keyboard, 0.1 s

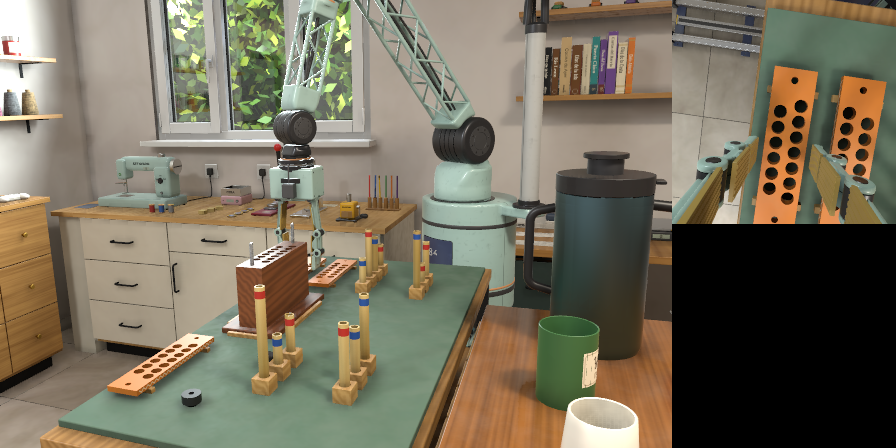R -103 399 1480, 0 100 0, 94 0 -34, 70. Base. Camera 453, -1 20 98, 100 3 0

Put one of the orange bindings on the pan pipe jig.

-
